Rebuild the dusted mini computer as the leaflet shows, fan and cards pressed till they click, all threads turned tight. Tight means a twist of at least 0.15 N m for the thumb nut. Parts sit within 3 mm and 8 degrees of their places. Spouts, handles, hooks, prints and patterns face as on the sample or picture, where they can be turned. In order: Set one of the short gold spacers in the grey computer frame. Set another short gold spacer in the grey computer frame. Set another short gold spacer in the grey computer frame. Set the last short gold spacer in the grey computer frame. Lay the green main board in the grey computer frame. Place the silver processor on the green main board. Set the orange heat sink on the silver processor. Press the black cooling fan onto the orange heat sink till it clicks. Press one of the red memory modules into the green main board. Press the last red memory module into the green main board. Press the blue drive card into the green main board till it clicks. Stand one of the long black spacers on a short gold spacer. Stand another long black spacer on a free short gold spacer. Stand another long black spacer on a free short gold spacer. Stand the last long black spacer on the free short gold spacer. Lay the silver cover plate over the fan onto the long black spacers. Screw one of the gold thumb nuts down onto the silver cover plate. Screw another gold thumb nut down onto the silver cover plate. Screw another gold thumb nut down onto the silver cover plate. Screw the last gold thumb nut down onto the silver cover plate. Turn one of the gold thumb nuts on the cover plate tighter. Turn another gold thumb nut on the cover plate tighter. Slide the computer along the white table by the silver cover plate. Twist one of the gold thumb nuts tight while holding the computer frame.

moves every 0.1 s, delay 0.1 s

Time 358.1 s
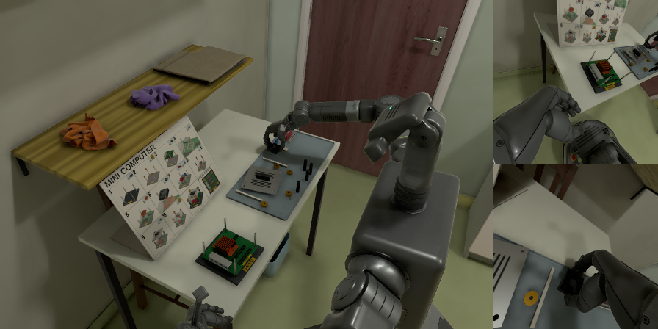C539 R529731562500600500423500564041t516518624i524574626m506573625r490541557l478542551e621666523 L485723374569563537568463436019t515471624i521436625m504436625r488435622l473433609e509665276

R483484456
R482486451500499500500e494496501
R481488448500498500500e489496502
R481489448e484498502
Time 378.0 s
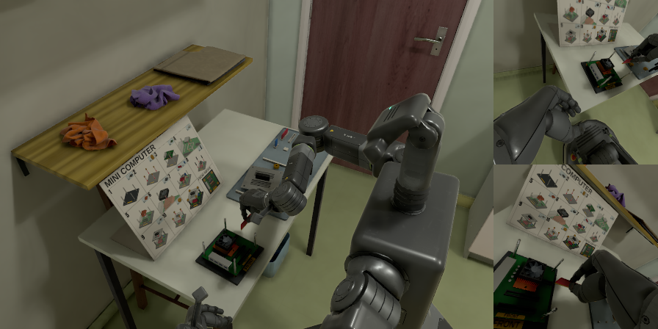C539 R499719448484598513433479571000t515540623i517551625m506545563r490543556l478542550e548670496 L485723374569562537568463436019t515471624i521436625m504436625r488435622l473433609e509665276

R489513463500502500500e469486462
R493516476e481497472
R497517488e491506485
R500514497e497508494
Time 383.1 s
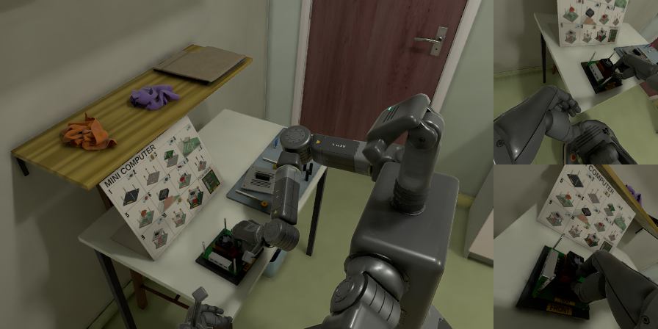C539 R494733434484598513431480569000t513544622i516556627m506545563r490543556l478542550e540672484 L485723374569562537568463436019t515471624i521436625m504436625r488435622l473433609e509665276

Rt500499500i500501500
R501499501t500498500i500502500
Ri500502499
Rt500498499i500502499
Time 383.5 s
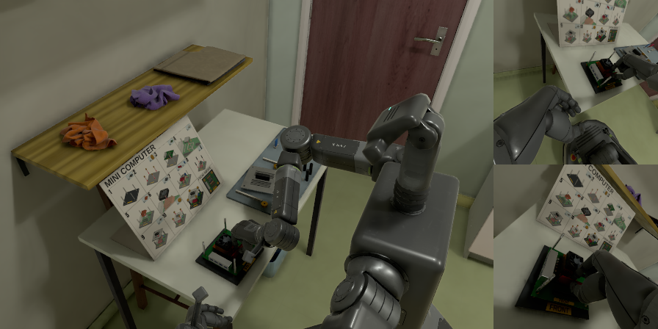C539 R494733434484598513431480569000t513541622i516558627m506545563r490543556l478542550e540672484 L485723374569562537568463436019t515471624i521436625m504436625r488435622l473433609e509665276

Rt500498500i499502499m500500502r500499501l500499501
Rt501498501i499501500r500499502l501497503
Rt501498502m500497504r500497503
Rt501499501m500498504r500498503
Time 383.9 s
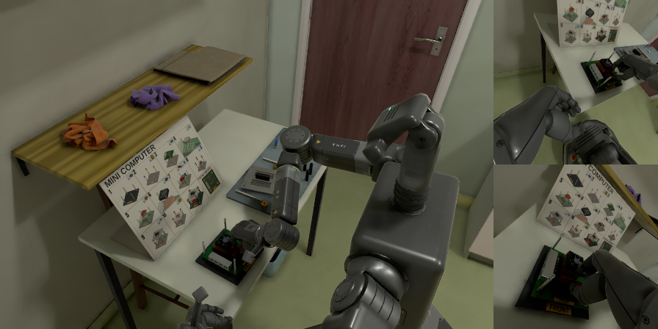C539 R494733434484598513431480569000t513539623i516560626m506545564r490542557l478540552e540672484 L485723374569562537568463436019t515471624i521436625m504436625r488435622l473433609e509665276

Rt501499501i500499500m500498504r500498503l500500502
Rt501498501m500502505r500501504l500501504
Rm500501505r500500505l500500504
R501498501r500501503l500500503
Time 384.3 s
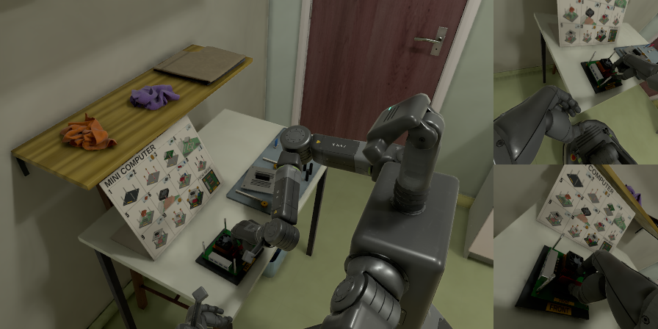C539 R494733434484598513431480569000t514537624i516559626m507543570r490540562l478540556e540672484 L485723374569562537568463436019t515471624i521436625m504436625r488435622l473433609e509665276

R501491501t500499500m500500502r500500502l500500502
R501482501m500500502r500500502e499488501
R502477505l501500501e501484504
R505476512
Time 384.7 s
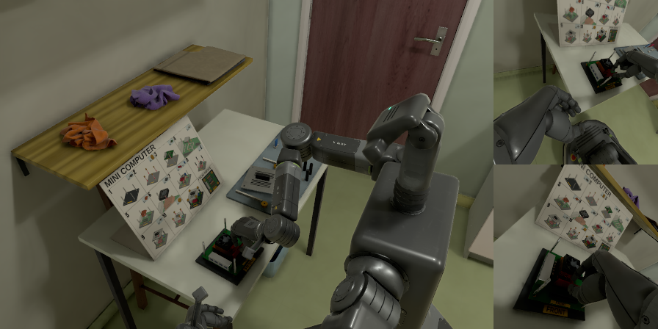C539 R495728434484598513431480569000t515536624i516559626m507543573r490540565l478540559e540669485 L485723374569562537568463436019t515471624i521436625m504436625r488435622l473433609e509665276

R509479526500499500500
R512484539t501498500i500501499l500500501
R514488548499499499500e535485540
R515491552499498499500i500502500e542485541
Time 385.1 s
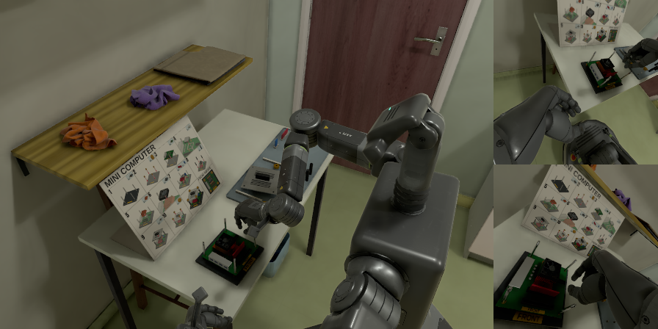C539 R498720447484598513430480568001t515535624i516559625m507543574r490540566l479539559e546663495 L485723374569562537568463436019t515471624i521436625m504436625r488435622l473433609e509665276

R516495552t500499500e546489538
R517497553500498500500e551491535
R516497552500498500500e554492531
R517499552500498499500e556495526
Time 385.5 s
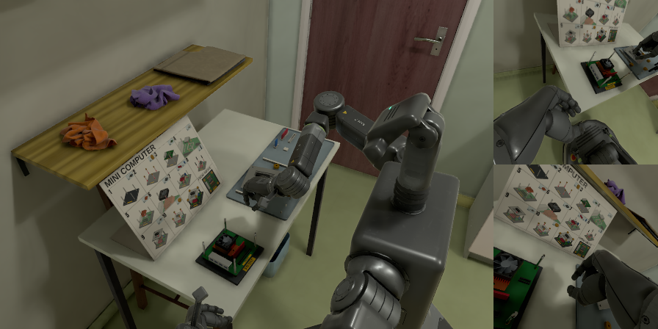C539 R505718469485598511428481566004t515533624i516561625m507543574r490540566l479539560e567658512 L485723374569562537568463436019t515471624i521436625m504436625r488435622l473433609e509665276

R516499553e557496522
R516500553500498500500e557499516
R516501553500498500500e558502512
R517501553e554500507
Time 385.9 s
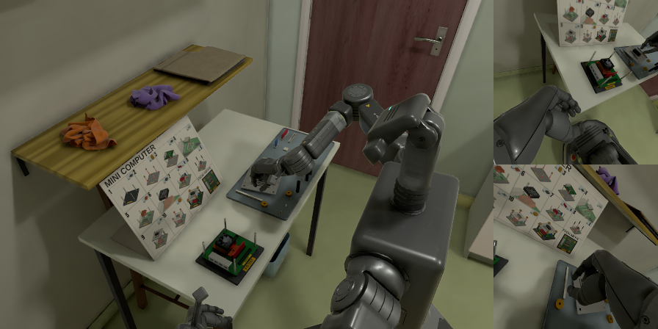C539 R511719492485598511426482564004t515533624i516561625m507543574r490540566l479539560e591656522 L485723374569562537568463436019t515471624i521436625m504436625r488435622l473433609e509665276

R517502553500499500500
R515501552500498500500
R515500553500498500500
R516501553500498500500
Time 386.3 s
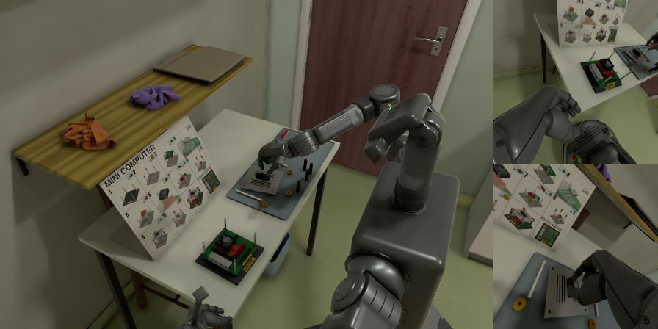C539 R518719515485598510424482563004t515533624i516561625m507543574r490540566l479539560e614657524 L485723374569562537568463436019t515471624i521436625m504436625r488435622l473433609e509665276

R516501552
R515501553500499499500
R515501552500498499500e518499496
R515501553e513498497
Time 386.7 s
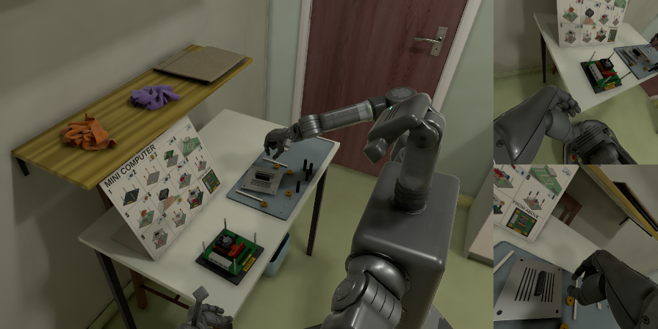C539 R526720540486599509422483560004t515533624i516561625m507543574r490540566l479539560e629659521 L485723374569563537568463436019t515471624i521436625m504436625r488435622l473433609e509665276

R515502551500498500500e508499498
R515503550
R515502551501499500500
R515502549501498499500
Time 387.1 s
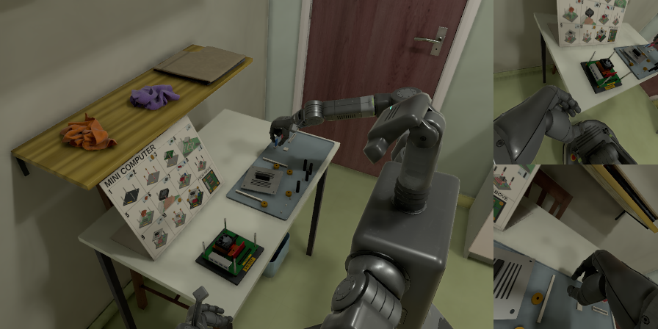C539 R532722562486599509421483559004t515533624i516561625m507543574r490540566l479539560e631658521 L485723374569563537568463436019t515471624i521436625m504436625r488435622l473433609e509665276

R515503550
R514504548500498500500
R514506546500498500500
R513506545
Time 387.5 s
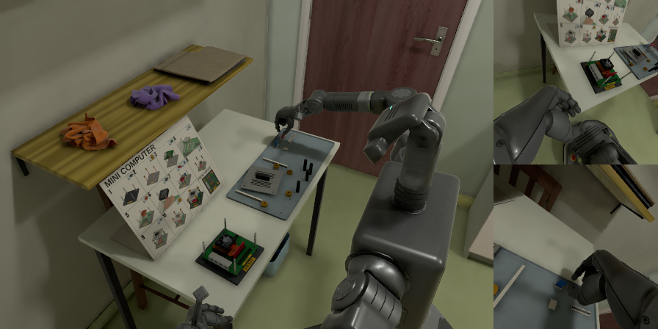C539 R539724583486599508419484557004t515533624i516561625m507543574r490540566l479539560e626659522 L485723374569563537568463436019t515471624i521436625m504436625r488435622l473433609e509665276

R512508543501499499500
R511511538
R507514525501499500500
R504515513
